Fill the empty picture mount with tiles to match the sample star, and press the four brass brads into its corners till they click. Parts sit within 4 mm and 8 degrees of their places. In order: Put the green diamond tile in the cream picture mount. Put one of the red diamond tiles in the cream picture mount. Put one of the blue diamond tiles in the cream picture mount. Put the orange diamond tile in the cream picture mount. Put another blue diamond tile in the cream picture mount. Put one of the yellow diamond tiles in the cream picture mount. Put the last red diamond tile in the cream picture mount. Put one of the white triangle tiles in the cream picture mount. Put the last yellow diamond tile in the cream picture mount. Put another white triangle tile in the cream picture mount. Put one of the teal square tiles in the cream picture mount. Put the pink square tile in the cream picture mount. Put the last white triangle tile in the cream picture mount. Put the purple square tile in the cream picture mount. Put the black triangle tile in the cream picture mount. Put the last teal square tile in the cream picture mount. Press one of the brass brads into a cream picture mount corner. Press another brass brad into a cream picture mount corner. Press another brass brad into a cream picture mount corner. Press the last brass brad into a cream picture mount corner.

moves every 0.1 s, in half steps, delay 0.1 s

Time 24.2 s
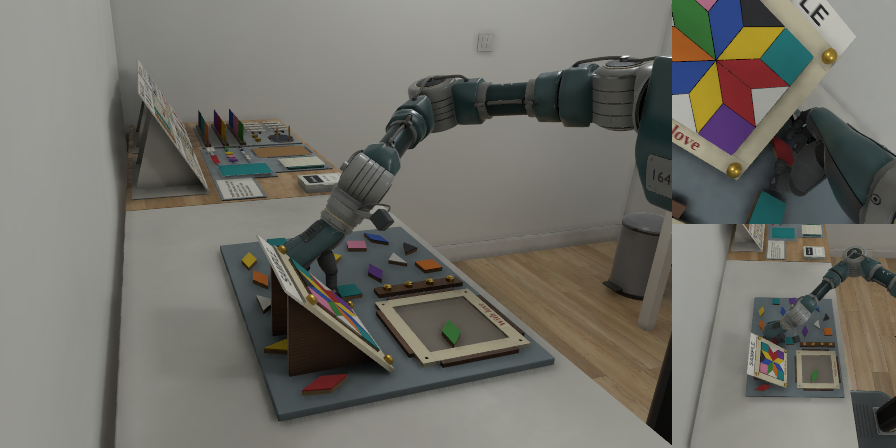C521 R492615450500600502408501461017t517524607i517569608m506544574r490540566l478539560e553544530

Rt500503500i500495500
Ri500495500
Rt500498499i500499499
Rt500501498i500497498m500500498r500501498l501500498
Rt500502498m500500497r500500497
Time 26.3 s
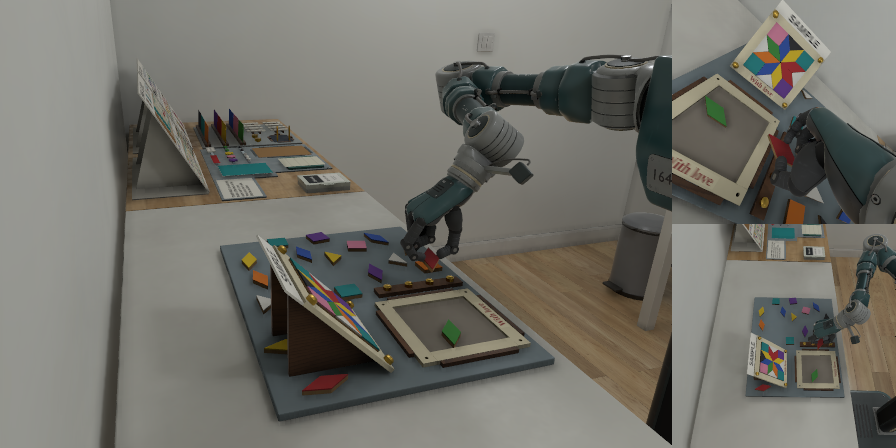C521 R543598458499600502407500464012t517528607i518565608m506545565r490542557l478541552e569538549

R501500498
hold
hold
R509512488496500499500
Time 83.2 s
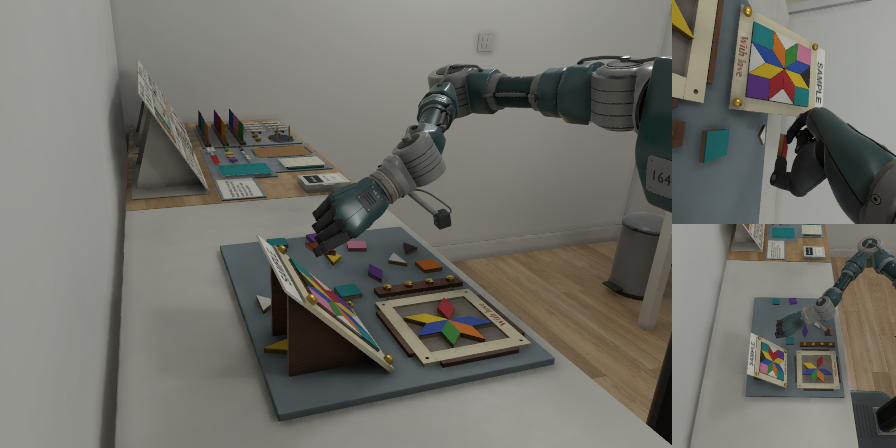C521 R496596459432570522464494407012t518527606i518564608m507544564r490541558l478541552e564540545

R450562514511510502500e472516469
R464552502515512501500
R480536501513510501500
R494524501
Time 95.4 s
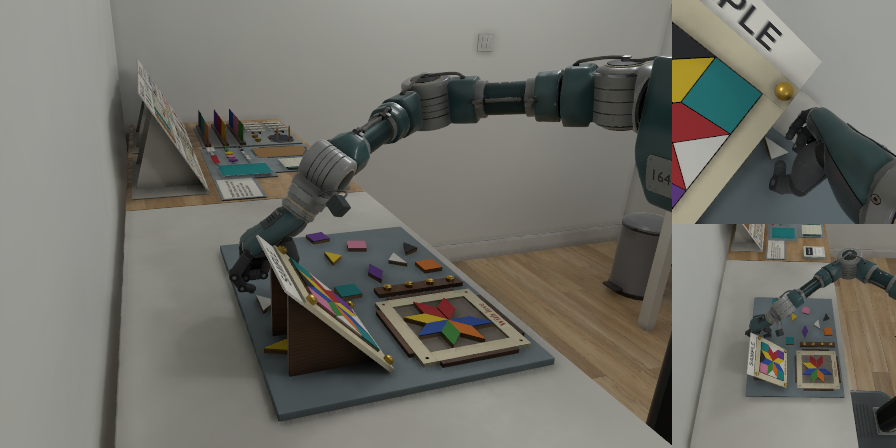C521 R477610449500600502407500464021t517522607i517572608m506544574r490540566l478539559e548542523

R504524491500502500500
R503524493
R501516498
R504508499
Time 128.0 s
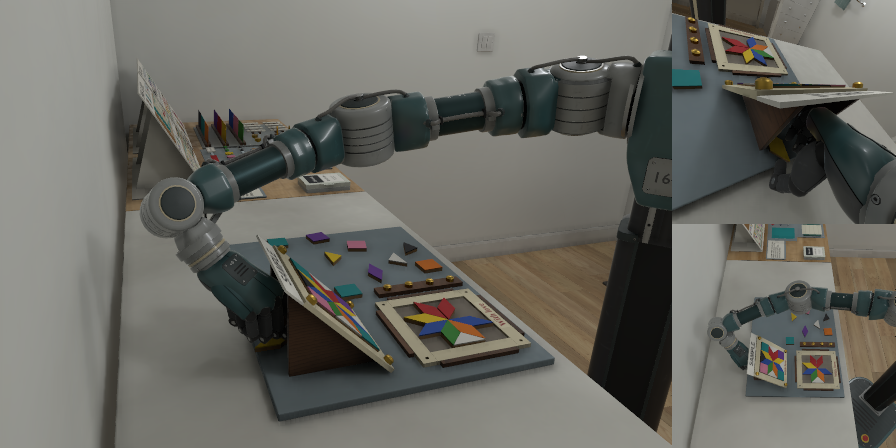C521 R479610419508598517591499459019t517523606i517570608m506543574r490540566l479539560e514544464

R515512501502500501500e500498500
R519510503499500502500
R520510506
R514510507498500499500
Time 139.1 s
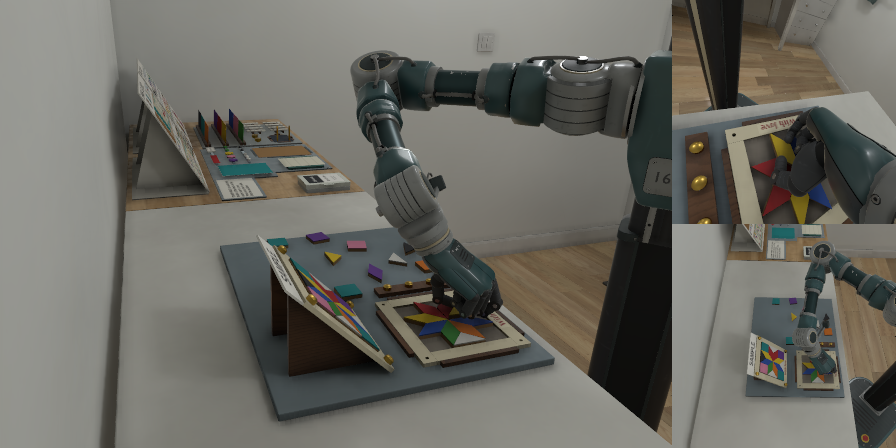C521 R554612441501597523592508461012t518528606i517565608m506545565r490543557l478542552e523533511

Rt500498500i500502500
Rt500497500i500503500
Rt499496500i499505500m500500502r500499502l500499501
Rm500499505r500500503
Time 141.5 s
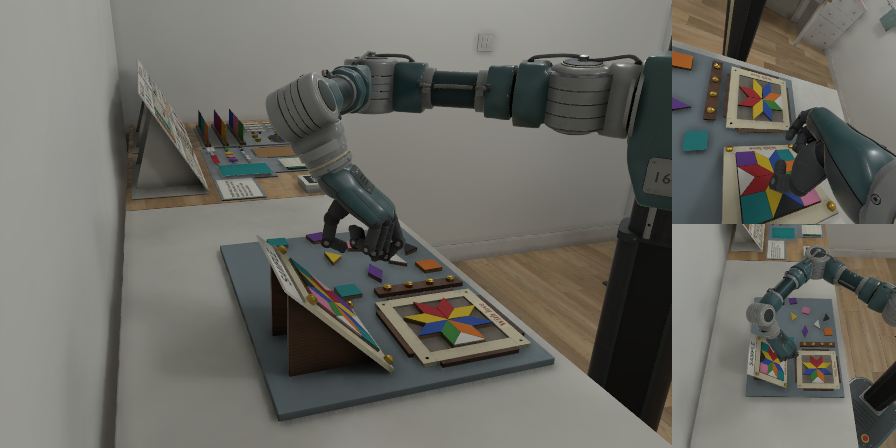C521 R511583426486599505597515481019t517523606i517571608m506544574r490540566l478539560e518532499

R410454469498482512500
R408464465497484514500
R405476462499484515500
R404490459502486517500
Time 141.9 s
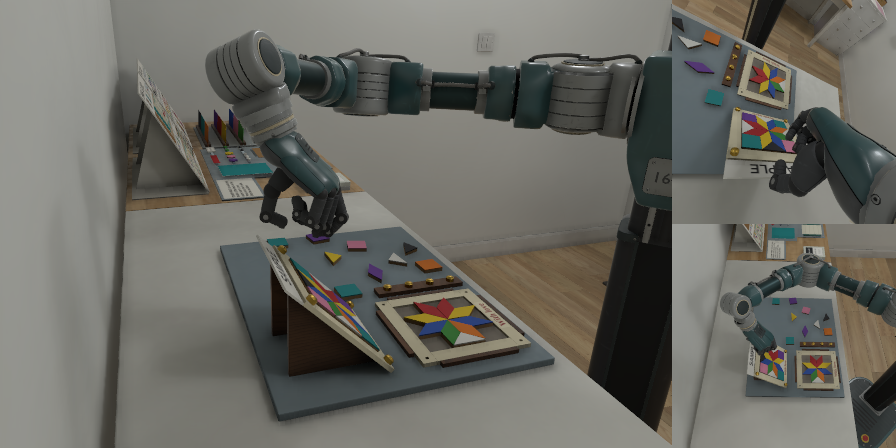C521 R488571418478597499597522495019t517523606i517571608m506544574r490540566l478539560e514531485

R404504454503488520500
R413524455502488522500
R427550458503486524500
R450576467503488524500
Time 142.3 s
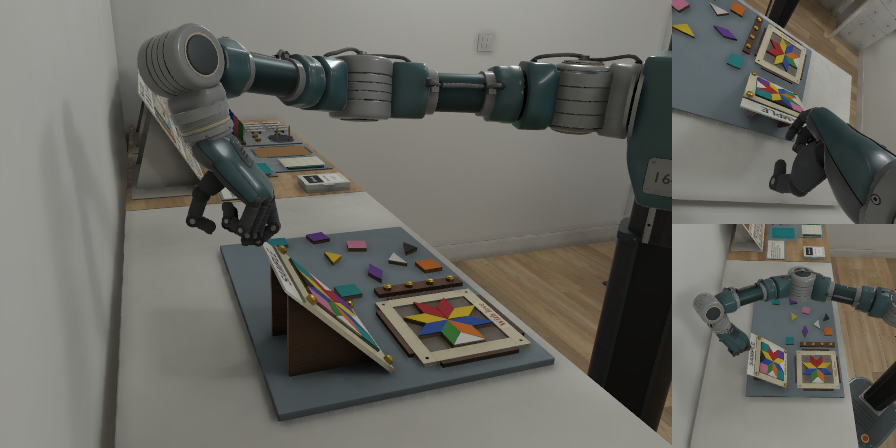C521 R467572409467594497594533505019t517523606i517571608m506544574r490540566l478539560e513529464

R480598478504492522500
R505604487502496517500e500512509
R521598495502498510500e498502512
R527578500504498502500
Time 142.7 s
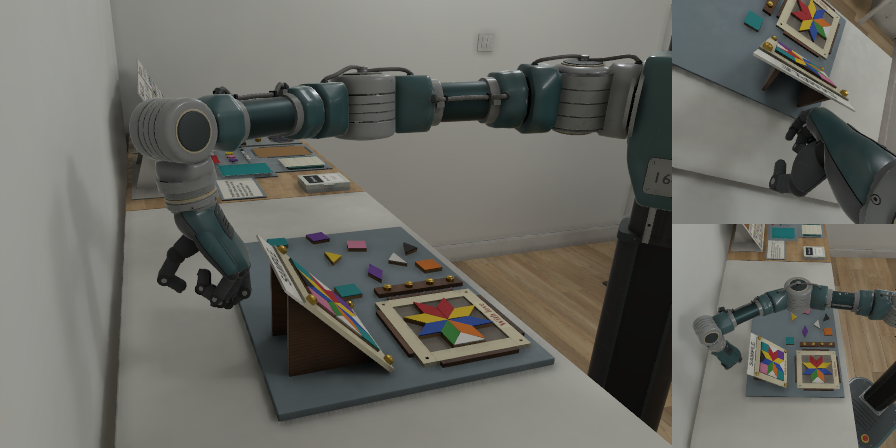C521 R460591403454589497588546513019t517523606i517571608m506544574r490540566l478539560e514533458

R526558498509494491500
R518534496510496489500
R510514498
hold
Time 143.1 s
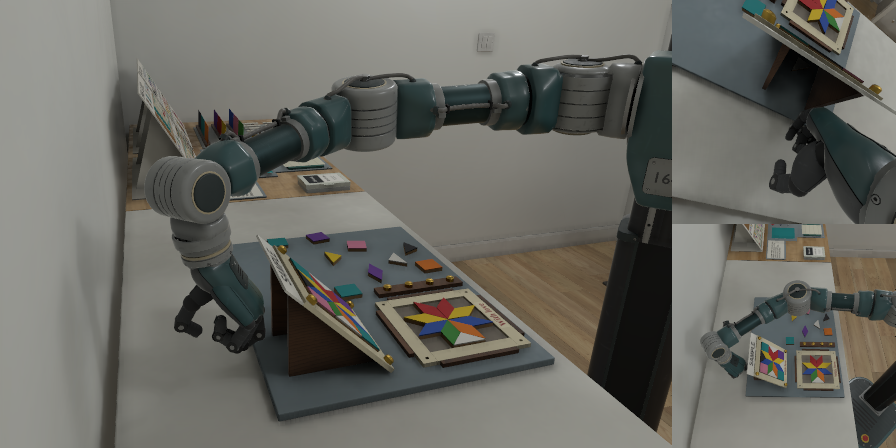C521 R464604403457590501589542517019t517523606i517571608m506544574r490540566l478539560e514536455

hold
hold
hold
hold
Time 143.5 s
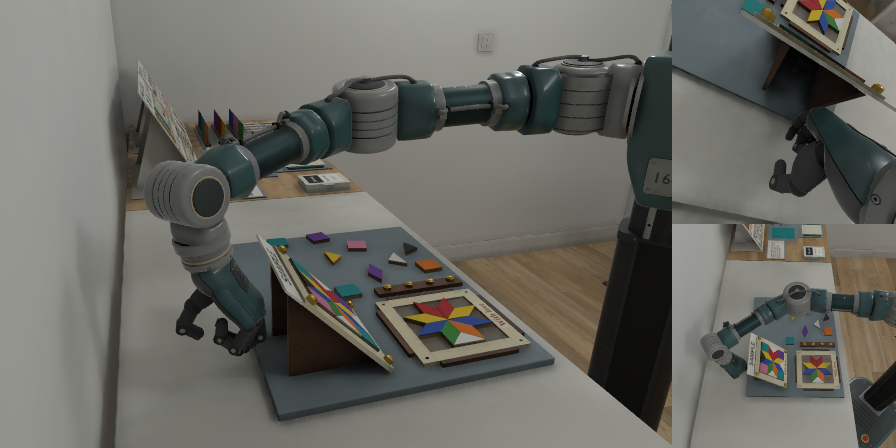C521 R464605403458591501589541517019t517523606i517571608m506544574r490540566l478539560e514537455

R504498500
hold
hold
R496490507495490497500
R485484515489482494500
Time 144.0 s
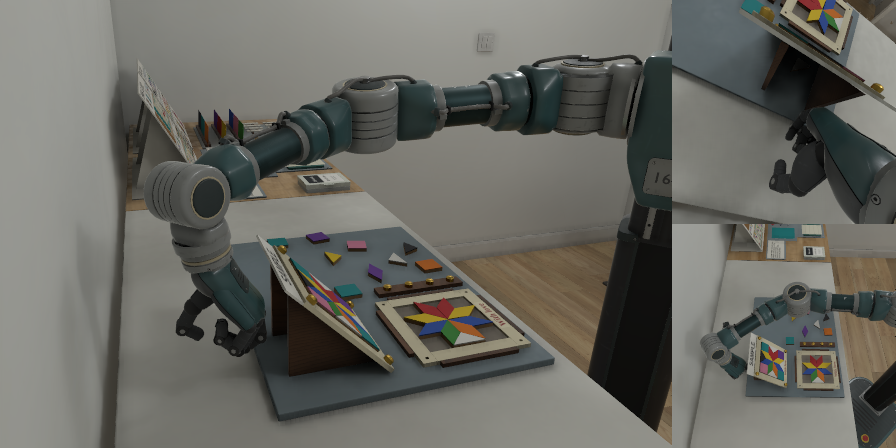C521 R464605403458591500589541518019t517523606i517571608m506544574r490540566l478539560e515537455

R481482519488480494500
R484484517489482494500
R494490508
R501496503
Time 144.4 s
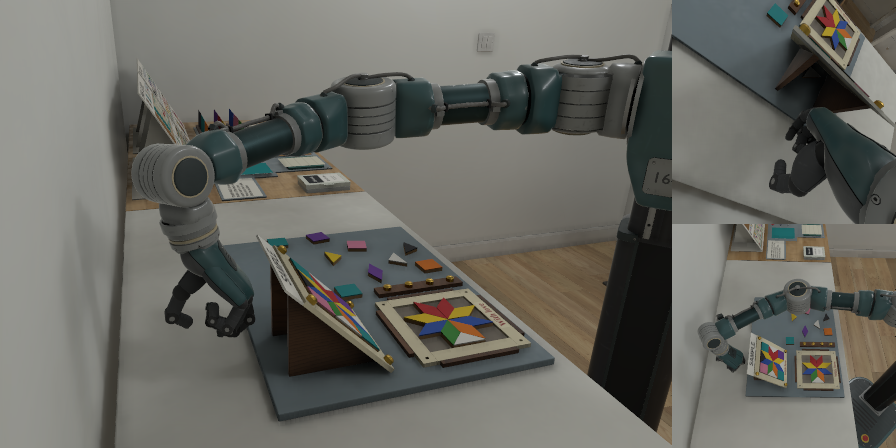C521 R460602406463592487588539527019t517523606i517571608m506544574r490540566l478539560e514536457

hold
R504498502500500500500
hold
Rt501505503i503494503m499496495r500498494l501499495
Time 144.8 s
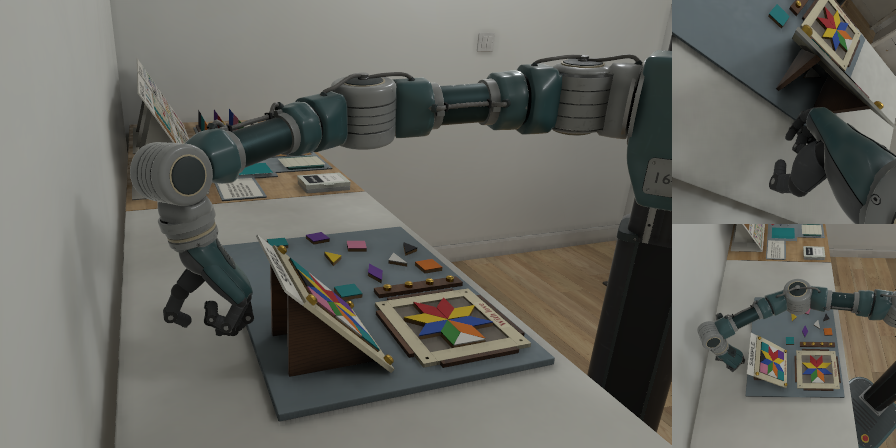C521 R460602405463592487588539527019t517523606i517571608m506544574r490540566l478539560e514536457

Rt501516503m499498493
Rt502521499i503496503m499499493r500498494l501499496
Rt503524494i502503503m500499494
Rt503524492i502512504
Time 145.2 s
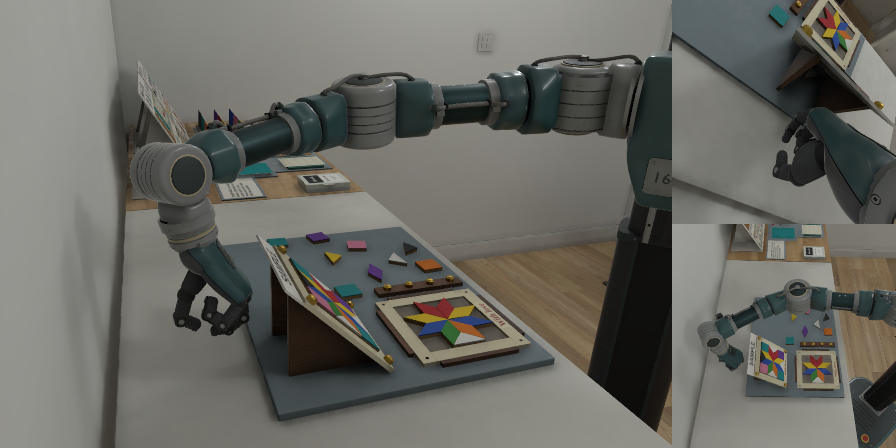C521 R460602405463592487588539527000t518541608i520566612m505542567r490538560l479538554e514536457

Rt504523489i502512503
Rt504521487i501513503
Rt504519486i501513501
Rt504517489i501513501
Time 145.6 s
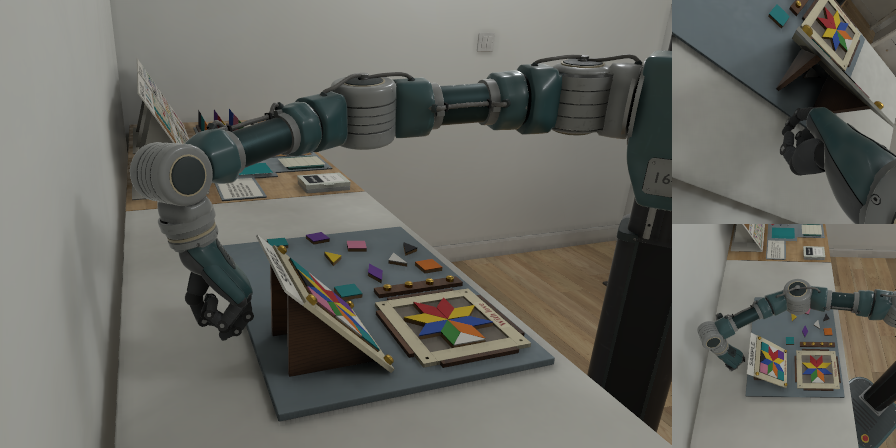C521 R460602405463592487588539527000t523566597i522582617m506541564r490537559l479538554e514536457

Rt503515489i501513500
Ri501513499
Rt500505497i501513498
Ri501513497
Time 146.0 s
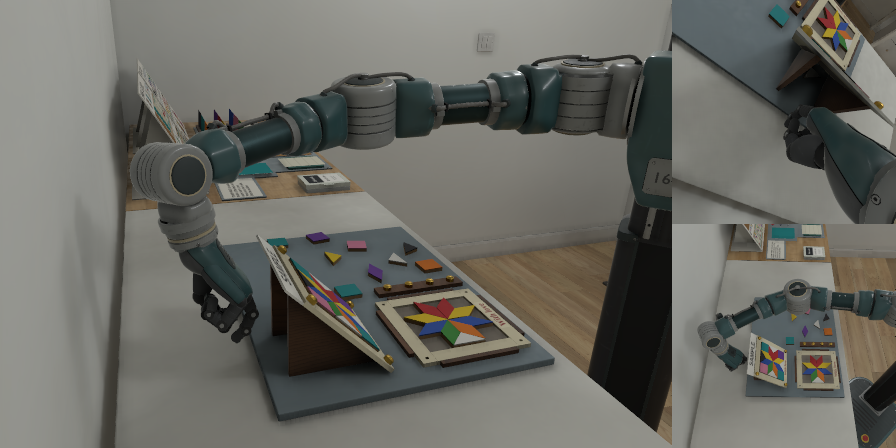C521 R460602405463592487588539527000t526582586i523599616m506540564r490537559l479538554e514536457

Rt500501501i501513496
Ri501513495
Rt500500501i501513495
R505498503i501511495
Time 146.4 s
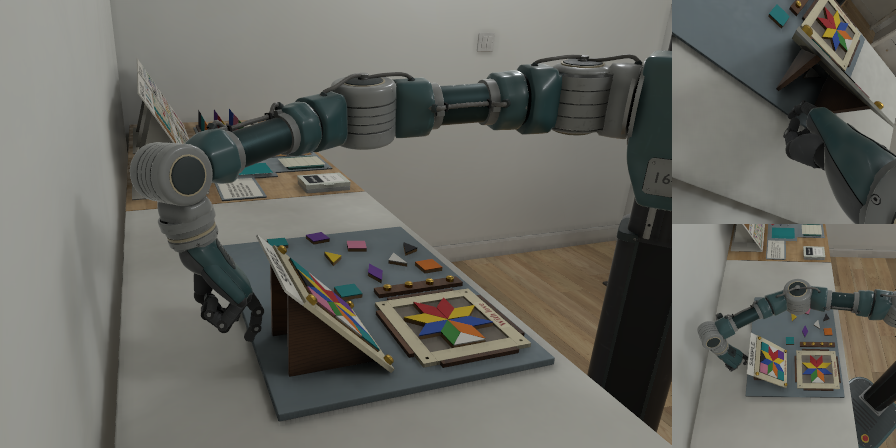C521 R460602405463592487588539527000t526584587i525616611m506540564r490537559l479538554e514536457

Ri501508496
Ri500506497
Ri500505498
Ri500504499
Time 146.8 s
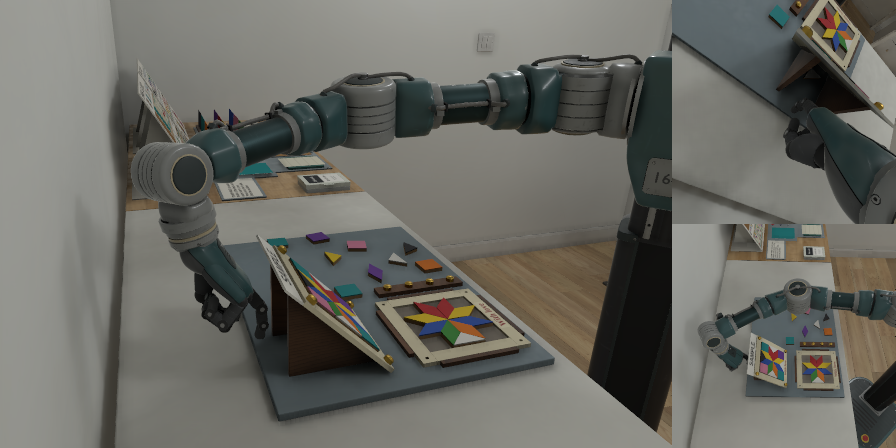C521 R460602406463592487588539527000t526584588i525628606m506540564r490537559l479538554e514536458

R509500505501502498500i500504499
R518504514505506491500i500504499
R528508524506512485500i501504498
R536514530507516479500i501505497
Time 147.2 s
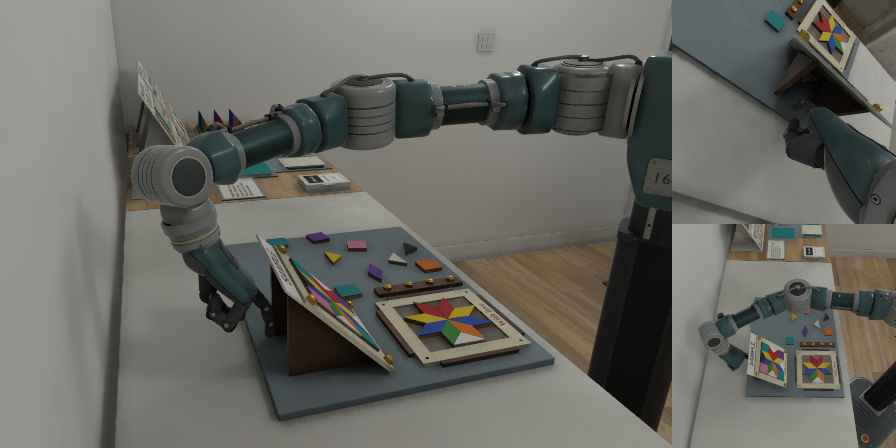C521 R463603408467594490591534525000t526584588i526633605m506540564r490537559l479538554e514536458

R537514533505514478500i501505497
R528512528503506481500i500504497
R520506517502500488500i500504496
R511502508i500504496
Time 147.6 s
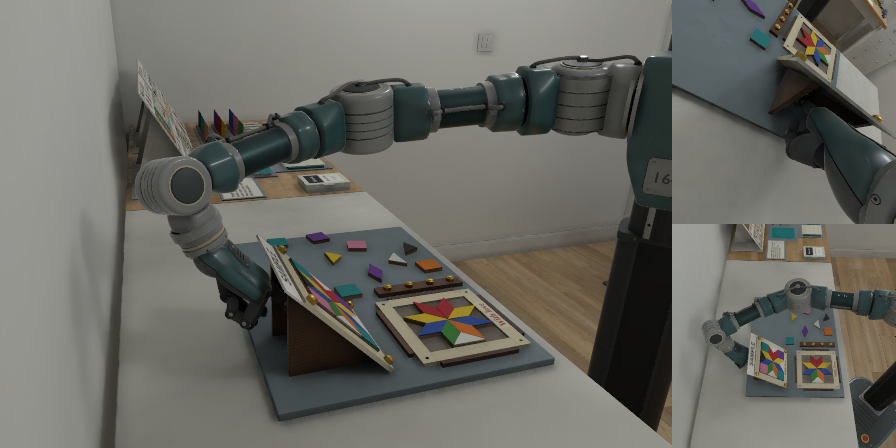C521 R469606414481598495596520519000t526584588i526639601m506540564r490537559l479538554e514539461

hold
hold
R510508503499502497500
R521518504499504493500i500501500
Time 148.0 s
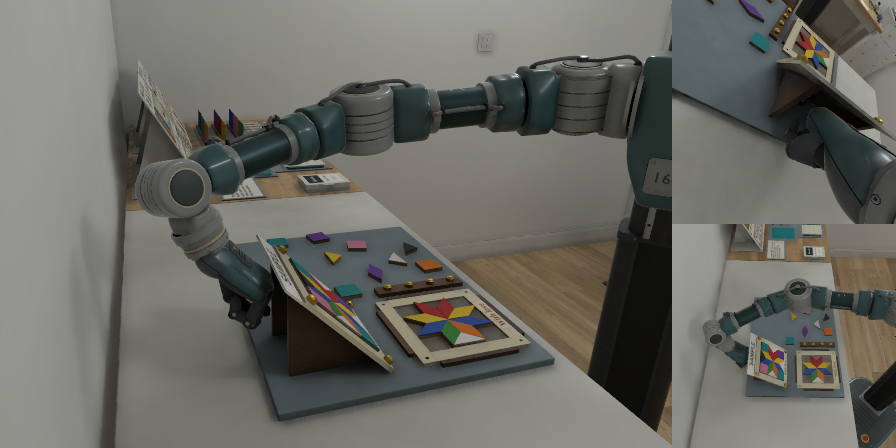C521 R470606414482598495597518519000t526584588i527643597m506540564r490537559l479538554e514539461

R526520507501500489500
R527518509501494489500
R529514509501492494500i500500499e501502507
R529510509499492497500i500501498
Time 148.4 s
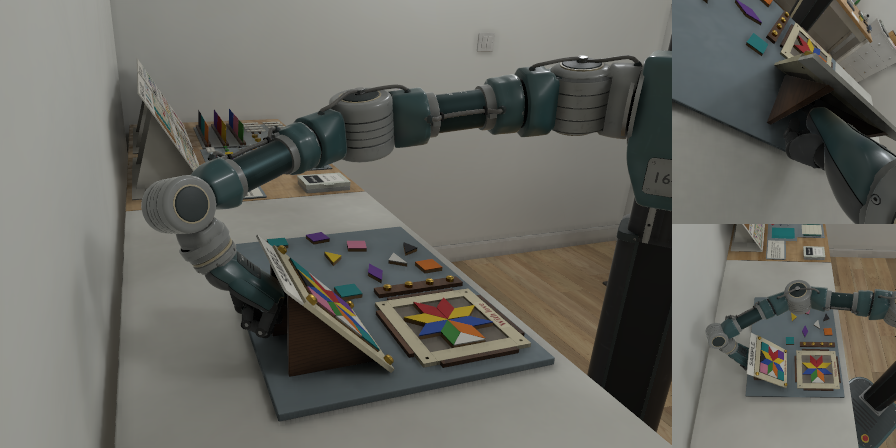C521 R475611415489599496597511520000t526584588i527644597m506540564r490537559l479538554e514542462

R526508507499492497500i500503497
R523510508499492497500i501504495
R520514506i501502497
R514514503i500499501
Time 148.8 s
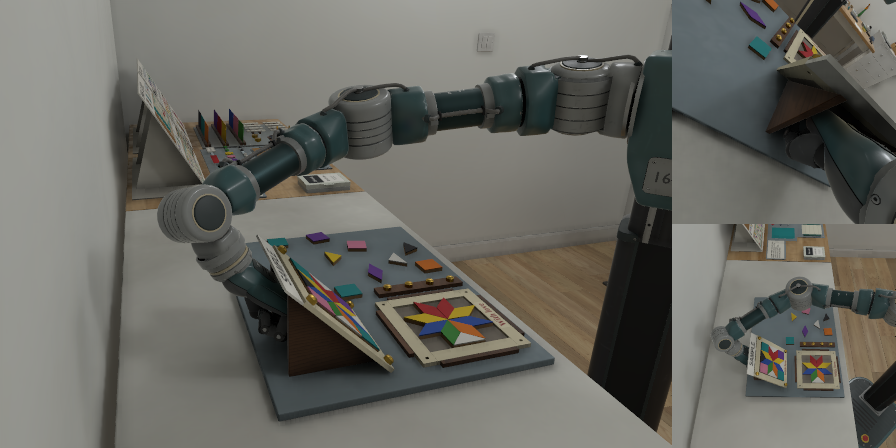C521 R480613417491599495596510526000t526584588i527646594m506540564r490537559l479538554e514541466

R504510500499510497500
R496504498496522495500i500498502
R496502495496528495500i500499501
R497500496496528495500
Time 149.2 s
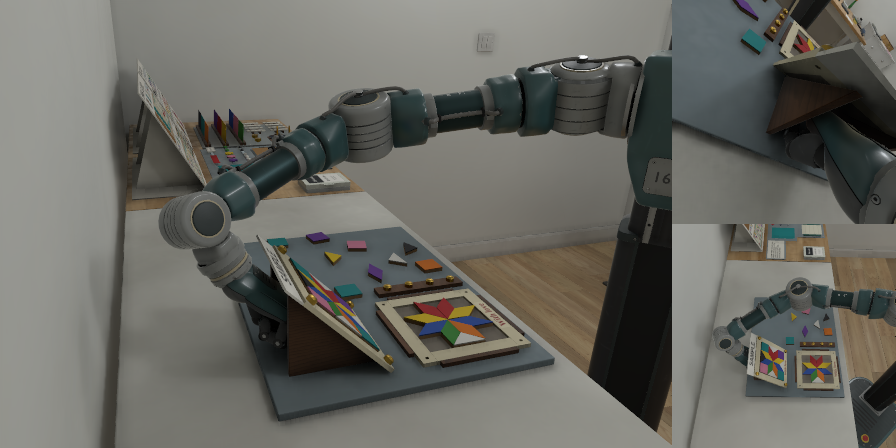C521 R480616417493600494599508515000t526584588i527644597m506540564r490537559l479538554e514543467

R499500497495528497500
R498500499493528496500
R499498497493528496500
R502500496495528497500
